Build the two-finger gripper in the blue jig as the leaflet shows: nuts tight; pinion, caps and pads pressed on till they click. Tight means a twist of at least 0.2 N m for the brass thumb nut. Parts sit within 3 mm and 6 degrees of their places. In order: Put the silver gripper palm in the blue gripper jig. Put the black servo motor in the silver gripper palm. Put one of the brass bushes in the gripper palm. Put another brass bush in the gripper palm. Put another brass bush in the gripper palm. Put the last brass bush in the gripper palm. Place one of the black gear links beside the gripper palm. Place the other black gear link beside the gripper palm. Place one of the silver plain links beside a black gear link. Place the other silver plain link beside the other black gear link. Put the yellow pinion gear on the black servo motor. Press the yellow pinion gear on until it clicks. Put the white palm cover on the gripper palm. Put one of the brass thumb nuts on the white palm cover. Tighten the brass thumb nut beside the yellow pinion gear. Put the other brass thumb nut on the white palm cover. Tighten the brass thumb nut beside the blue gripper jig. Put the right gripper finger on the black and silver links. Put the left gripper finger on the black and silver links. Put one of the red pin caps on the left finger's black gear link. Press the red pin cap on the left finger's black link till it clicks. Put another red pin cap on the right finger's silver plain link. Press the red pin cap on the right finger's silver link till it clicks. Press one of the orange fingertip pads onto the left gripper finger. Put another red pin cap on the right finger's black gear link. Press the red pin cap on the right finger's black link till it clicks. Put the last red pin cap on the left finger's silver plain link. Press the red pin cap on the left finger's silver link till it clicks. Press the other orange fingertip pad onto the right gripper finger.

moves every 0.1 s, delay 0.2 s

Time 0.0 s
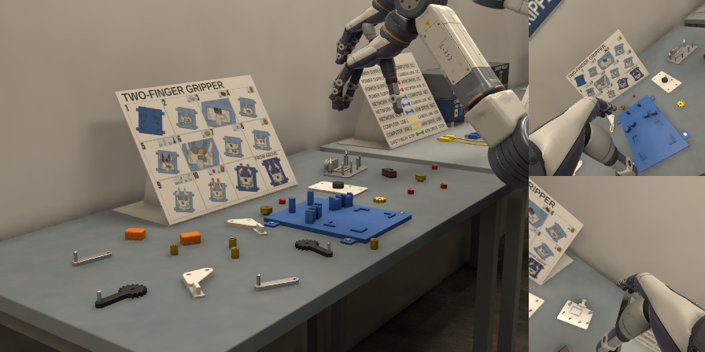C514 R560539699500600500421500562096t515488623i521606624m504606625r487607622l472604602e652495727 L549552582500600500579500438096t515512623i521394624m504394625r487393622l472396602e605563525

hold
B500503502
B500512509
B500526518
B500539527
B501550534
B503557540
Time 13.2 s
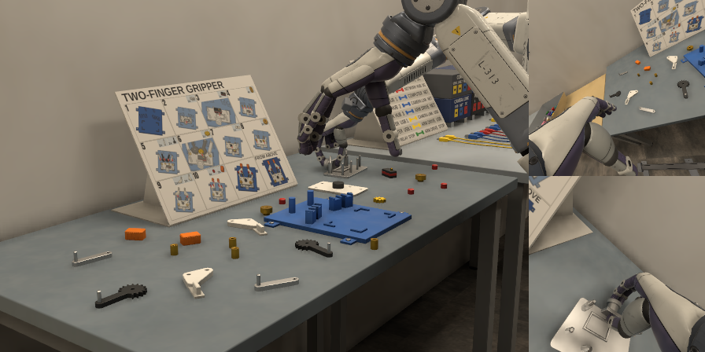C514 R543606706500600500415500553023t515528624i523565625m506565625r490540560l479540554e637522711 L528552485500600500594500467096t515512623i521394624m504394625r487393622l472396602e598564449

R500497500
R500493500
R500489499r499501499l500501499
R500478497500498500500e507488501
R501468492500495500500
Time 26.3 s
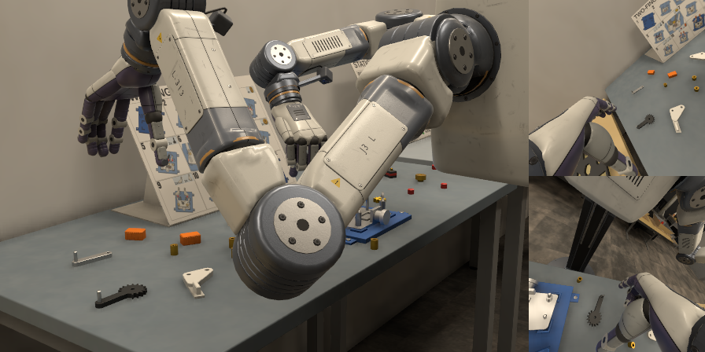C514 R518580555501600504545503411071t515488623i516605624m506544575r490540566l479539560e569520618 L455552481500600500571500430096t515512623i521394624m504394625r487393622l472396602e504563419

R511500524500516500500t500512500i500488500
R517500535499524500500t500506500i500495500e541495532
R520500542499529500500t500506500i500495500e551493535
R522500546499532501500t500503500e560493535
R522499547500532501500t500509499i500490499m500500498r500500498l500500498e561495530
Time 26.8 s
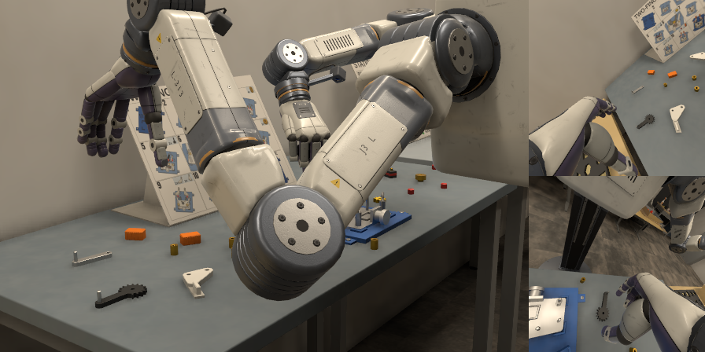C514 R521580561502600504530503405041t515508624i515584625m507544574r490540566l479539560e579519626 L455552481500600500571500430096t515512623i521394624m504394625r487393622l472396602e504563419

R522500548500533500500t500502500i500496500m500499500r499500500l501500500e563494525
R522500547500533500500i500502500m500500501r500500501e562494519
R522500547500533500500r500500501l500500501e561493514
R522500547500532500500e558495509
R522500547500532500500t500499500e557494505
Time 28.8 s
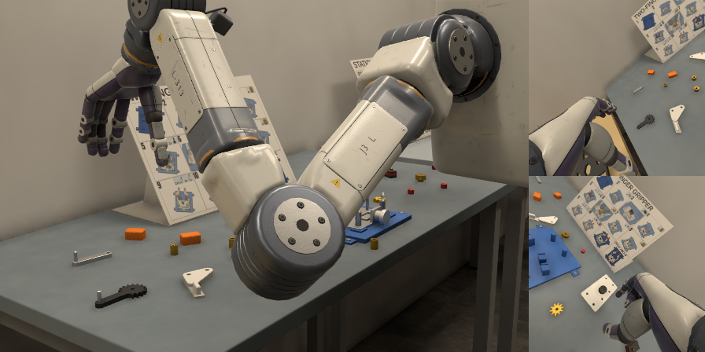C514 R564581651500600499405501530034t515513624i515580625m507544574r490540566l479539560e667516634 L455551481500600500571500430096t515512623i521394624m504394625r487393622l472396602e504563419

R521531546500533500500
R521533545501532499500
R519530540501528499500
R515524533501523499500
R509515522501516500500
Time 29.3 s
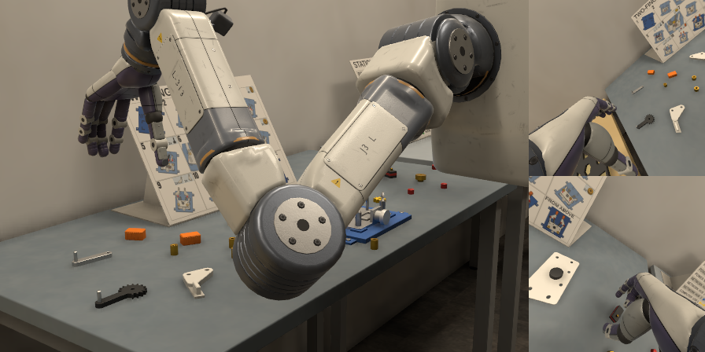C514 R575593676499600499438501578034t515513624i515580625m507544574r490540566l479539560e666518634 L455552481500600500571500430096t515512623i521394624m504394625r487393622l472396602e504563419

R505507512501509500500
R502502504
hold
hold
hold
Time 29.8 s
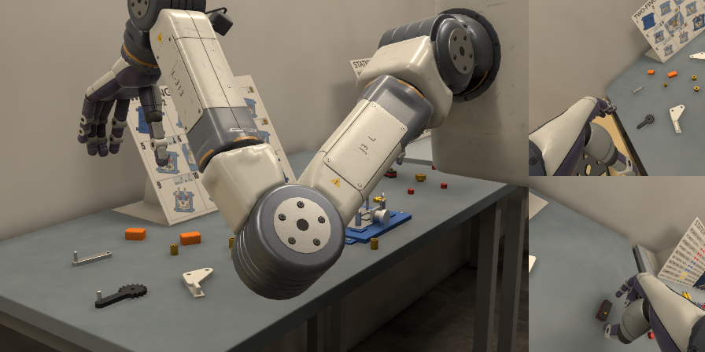C514 R580600686499600500459500591034t515513624i515580625m507544574r490540566l479539560e662520636 L455552481500600500571500430096t515512623i521394624m504394625r487393622l472396602e504563419

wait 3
R499506502500501500500
R498513503500502500500
R498518503
R498517501500501500500
R499514500
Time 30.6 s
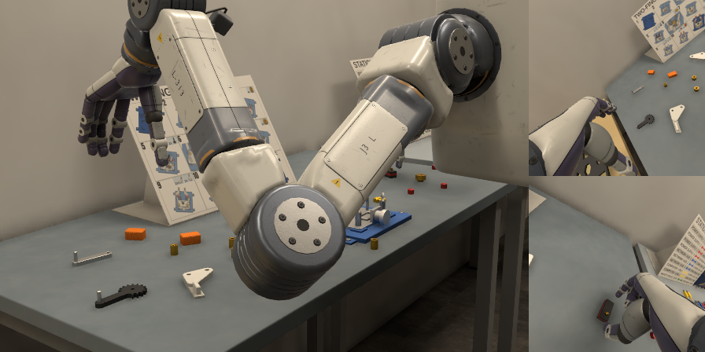C514 R579603687500600500460500592034t515513624i515580625m507544574r490540566l479539560e661520637 L455551481500600500571500430096t515512623i521394624m504394625r487393622l472396602e504563419

R500510500
R500506500
R500504500
hold
hold
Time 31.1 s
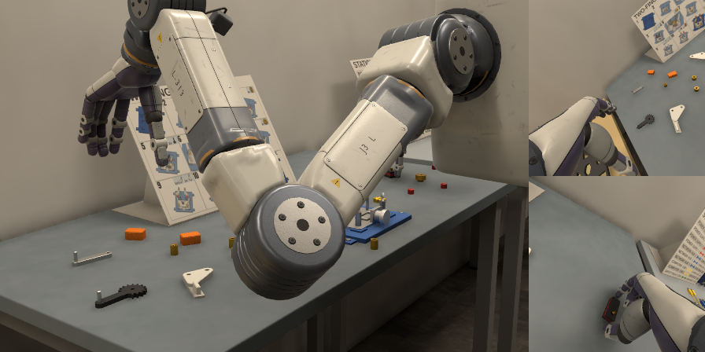C514 R579608687500600500461500592034t515513624i515580625m507544574r490540566l479539560e659522638 L455551481500600500571500430096t515512623i521394624m504394625r487393622l472396602e504563419

hold
Rt500505500i500495500
hold
Rt500505500i500495500
Rt500504500i500496500
Rt500504500i500496500
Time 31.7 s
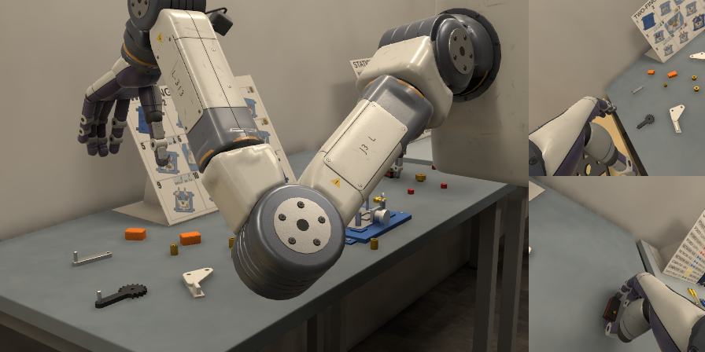C514 R579609687500600500461500592028t515517624i515576625m507544574r490540566l479539560e658523638 L455552481500600500571500430096t515512623i521394624m504394625r487393622l472396602e504563419

Rt500504500i500496500
Rt500499500i500499500
Rt500504499i500497499m500500499l500500499
Rt500508499i501492499m500500497r500500497l501500497
Rt501509499
Rt501509499i501492499m500500497r500500497l501501497
Ri501491498m500500497r500500497l501500497
R500501500m500500497r500500497l500500498
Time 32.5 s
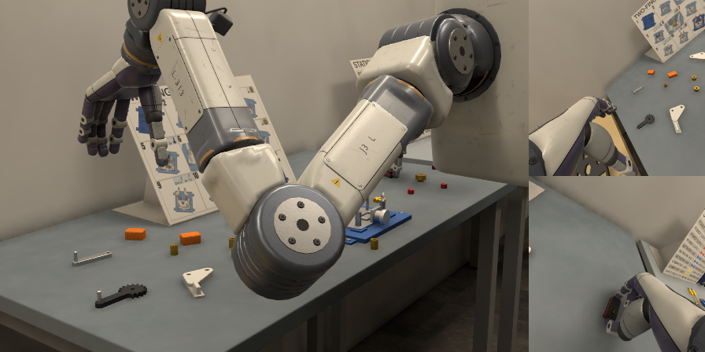C514 R579609687500600500461500592022t515521624i515572625m507544572r490540564l479539557e658523638 L455552481500600500571500430096t515512623i521394624m504394625r487393622l472396602e504563419

Rm500500497r500500497l500500498
hold
Rt500509498m500500497r500501497l500501498
R500500500
R500498500m500500497l500501498
R500495500m500500497r500501499
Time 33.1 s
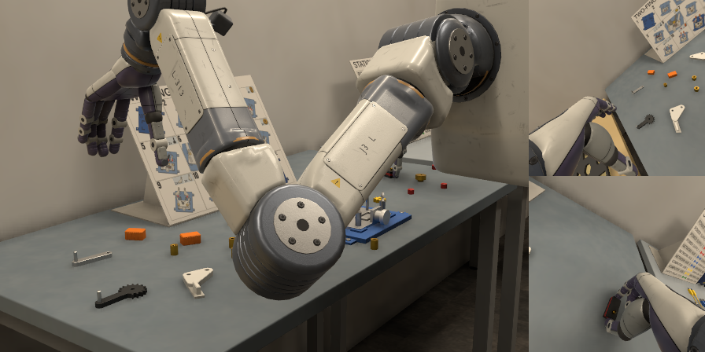C514 R579609687500600500461500592022t515521624i515571625m507544566r490540558l479540553e658523638 L455552481500600500571500430096t515512623i521394624m504394625r487393622l472396602e504563419

R500492500e500494500 Le500500500
R500484499500499500500
R498473496500498500500t501509499i501492499m500501500r499501499l500501499
R496464487500493500500
R493460475500486500500
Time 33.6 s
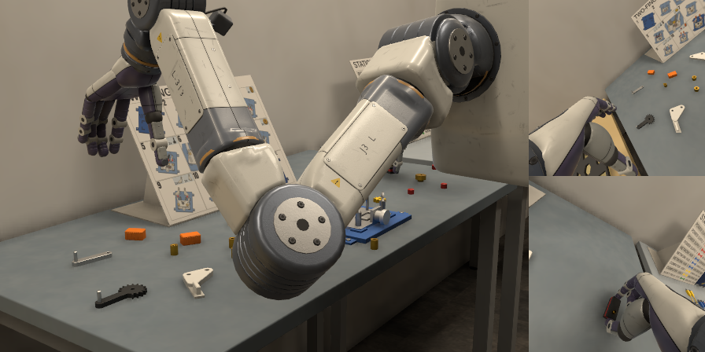C514 R579605687500600500460500592022t515521624i515571625m507544563r490541557l478541551e659521637 L455552481500600500571500430096t515512623i521394624m504394625r487393622l472396602e504563419

R489464462500477500500
R485475452500471500500
R484487445500467499500
R483495442499466500500e508497495
R482498441499465500500
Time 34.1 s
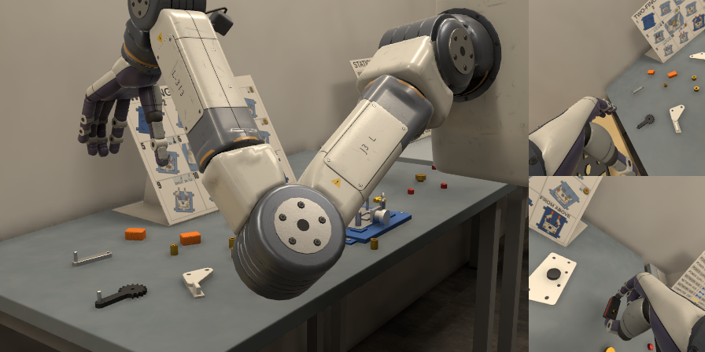C514 R575590673500600501437499578022t515521624i515572626m507545563r490542556l478542551e668518633 L455551481500600500571500430096t515512623i521394624m504394625r487393622l472396602e504563419

R482500442499466500500
R482501441499465500500
R483501442499465500500
R483500442499465500500
R482500442499466500500
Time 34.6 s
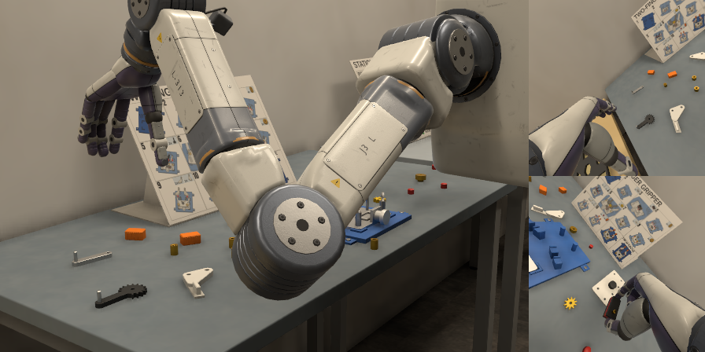C514 R566588642500600500403500526022t515521624i515572626m507545563r490542556l478542551e669517633 L455551481500600500571500430096t515512623i521394624m504394625r487393622l472396602e504563419

R482500441499466500500e472491512
R482501440499465500500e466491513
R483500442500465500500e462491513
R483501442499465500500e456496512
R483500443499467500500e453496511
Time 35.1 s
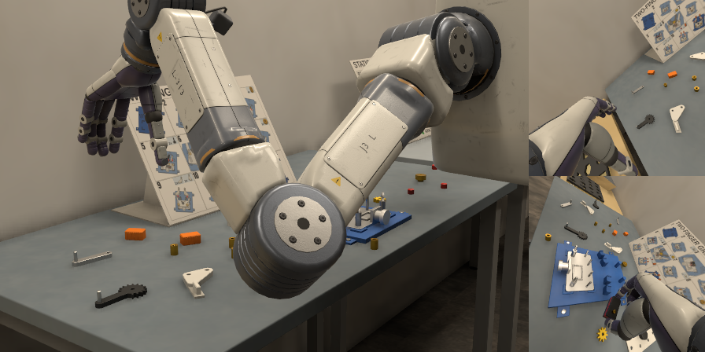C514 R558588617500600500403500474022t515521624i515572626m507545563r490542556l478542551e658514638 L455551481500600500571500430096t515512623i521394624m504394625r487393622l472396602e504563419

R484502446499469500500e449499508
R486504456500474500500
R490510469499481500500
R495517482499489500500
R499523492
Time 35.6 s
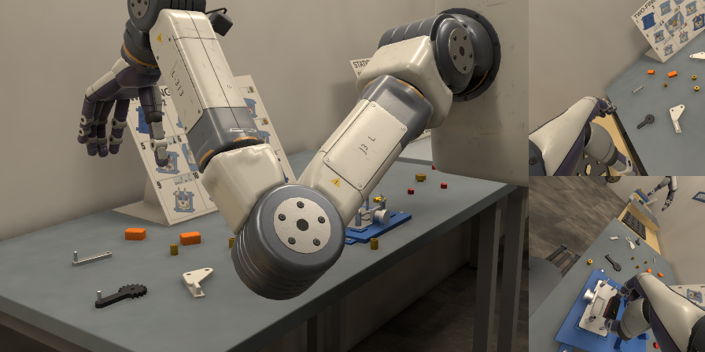C514 R550589590501600501433501426022t515521624i515572626m507545563r490542556l478542551e635513642 L455552481500600500571500430096t515512623i521394624m504394625r487393622l472396602e504563419

R500525498500499501500
R500523500
R500516500
R500509501
hold
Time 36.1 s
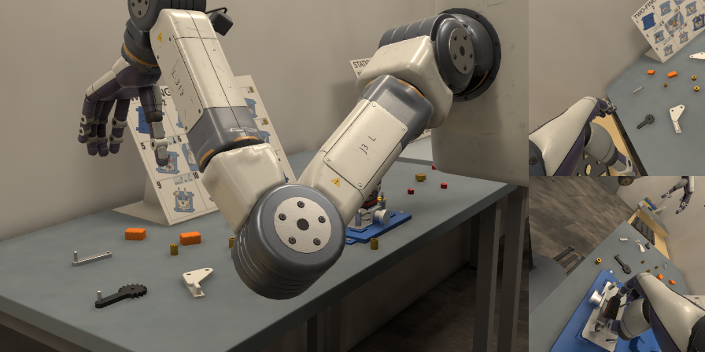C514 R549600586500600500438500422022t515521624i515572626m507545563r490542556l478542551e628519643 L455551481500600500571500430096t515512623i521394624m504394625r487393622l472396602e504563419

hold
R500500500
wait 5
R499500500500499500500
R498501501500498500500
R498503501500498500500
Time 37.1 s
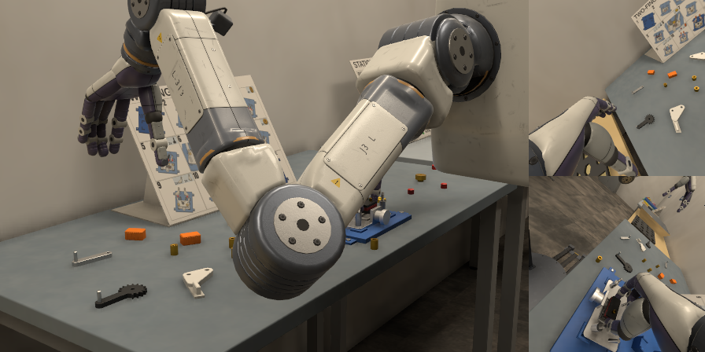C514 R549601586500600500438500422022t515521624i515572626m507545563r490542556l478542551e628520643 L455552481500600500571500430096t515512623i521394624m504394625r487393622l472396602e504563419

R499505500
R499506500
R499505501
R499503500e497497500
R500502499e497496500
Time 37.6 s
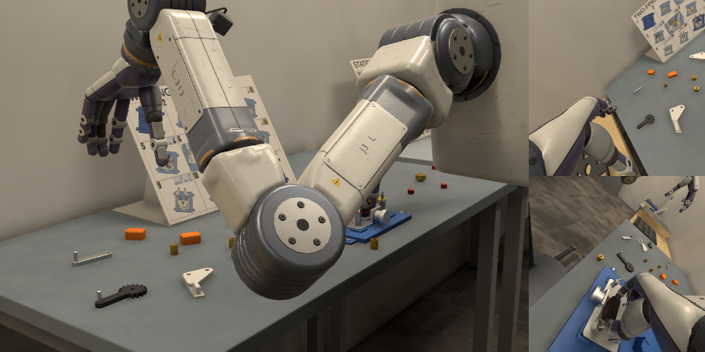C514 R549603587500600500439500421022t515521624i515572626m507545563r490542556l478542551e627521643 L455552481500600500571500430096t515512623i521394624m504394625r487393622l472396602e504563419

R501502499e499499500
R502502499
R502502501
hold
R499502501
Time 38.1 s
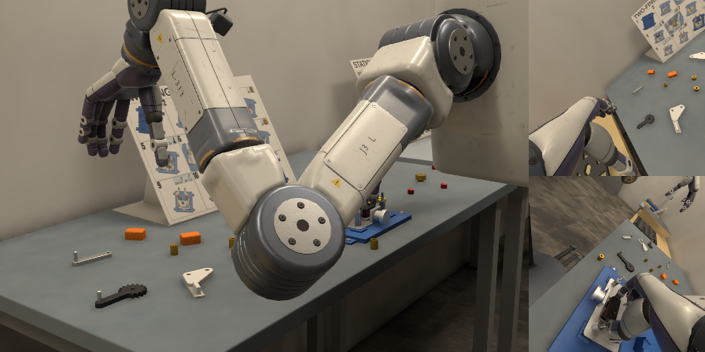C514 R549604587500600500439500421022t515521625i515571625m507545563r490542556l478542551e626521643 L455552481500600500571500430096t515512623i521394624m504394625r487393622l472396602e504563419

hold
R499501500
R500501500
hold
R500501500
hold
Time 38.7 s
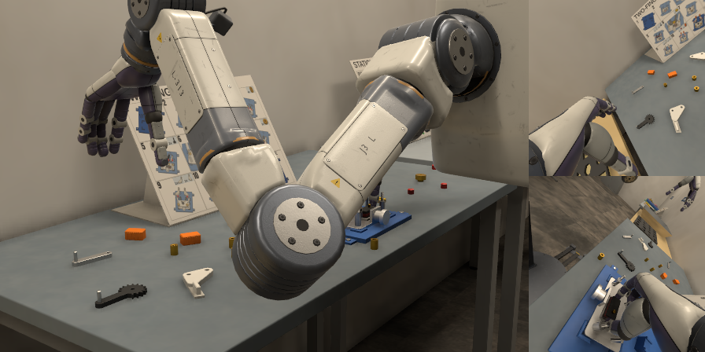C514 R549605587500600500439500421022t516521625i515572626m507545563r490542556l478542551e626522643 L455551481500600500571500430096t515512623i521394624m504394625r487393622l472396602e504563419

hold
Rt501504499i500496499
Rt500501500i500499500
Rt500498500i500502500
R500501500t500496500i500504500
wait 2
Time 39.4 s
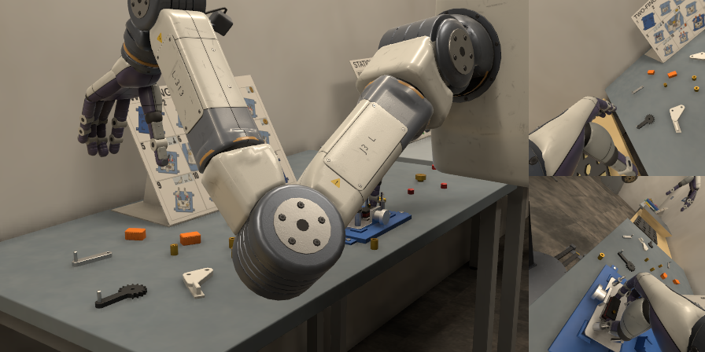C514 R549605587500600500439500421024t516520625i515573626m507545563r490542556l478542551e626522643 L455552481500600500571500430096t515512623i521394624m504394625r487393622l472396602e504563419

Ri500501500m500499502r500499502l500499501
Rm500499505r500497503
Rm500498507r500499506l501498505
Rm500499507r500500504l501499504
Rm500500505r500500503l501499506
R500499500m500501503r500500502
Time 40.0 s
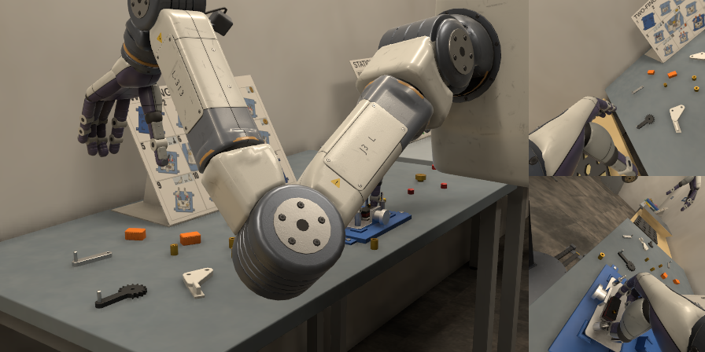C514 R549605587500600500439500421028t516517624i515576625m507543568r490540560l478540553e626522643 L455552481500600500571500430096t515512623i521394624m504394625r487393622l472396602e504563419

R500496500r500500502l501499503
R500493500m499500501r500500502l500500502
R500485500r500500502l500500501
R500474500m500500501r500500502
R500466497500498500500e505484499
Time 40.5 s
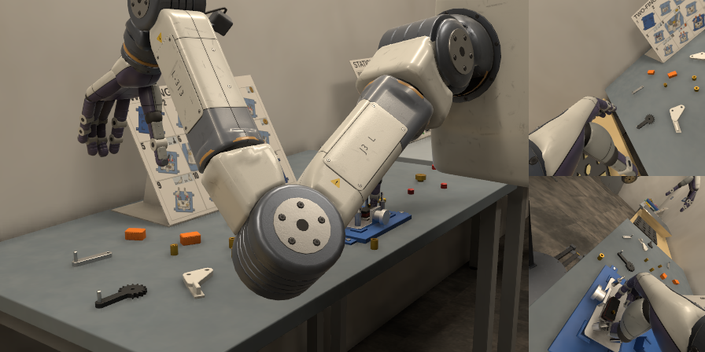C514 R549604587500600500439500421029t516517624i515576625m506544573r490540564l479539559e626521643 L455552481500600500571500430096t515512623i521394624m504394625r487393622l472396602e504563419

R499466492500495500500e500483499
R498475482500489499500
R496486468500481499500
R495496455500474500500
R494499446500468500500e443506492
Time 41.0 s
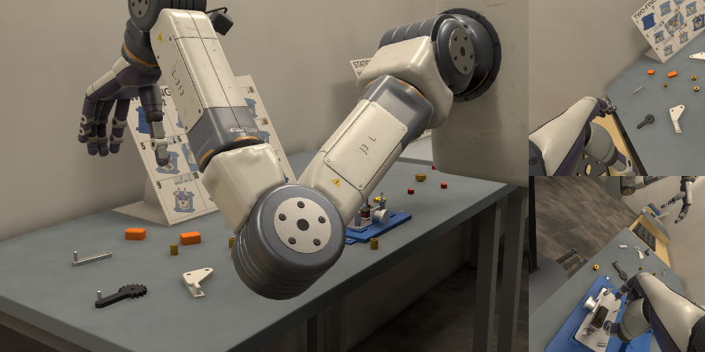C514 R548590584500600500444500417029t516517624i515577625m506544574r490540566l479539560e627515642 L455551481500600500571500430096t515512623i521394624m504394625r487393622l472396602e504563419

R494500444500466500500e438508487
R494501445499467500500e436509481
R495505454499473500500
R496510467499480500500
R498518481500489500500
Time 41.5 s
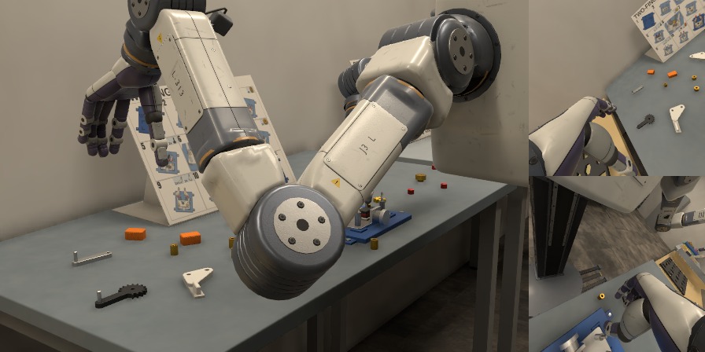C514 R546589560500600500491500400029t516517624i515577625m506544574r490540566l479539560e601518638 L455552481500600500571500430096t515512623i521394624m504394625r487393622l472396602e504563419

R499523492500495500500
R500523498
R500518501
R500511500e498502499
R500505500e499498500
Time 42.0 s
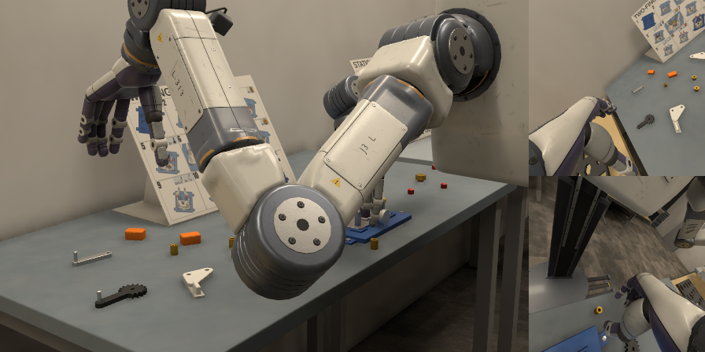C514 R545596550500600500511500401029t516517624i515577625m506544574r490540566l479539560e589525633 L455552481500600500571500430096t515512623i521394624m504394625r487393622l472396602e504563419

Re501499501
hold
hold
hold
hold
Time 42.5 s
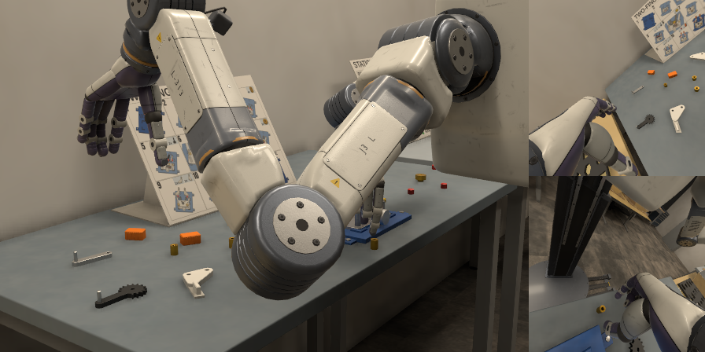C514 R545600550500600500511500401029t516517624i515577625m506544574r490540566l479539560e589525632 L455551481500600500571500430096t515512623i521394624m504394625r487393622l472396602e504563419

hold
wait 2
R502504500t500505500i500495500
R505509500
R507512500t500505500i500495500
R507511501t500504500i500495500
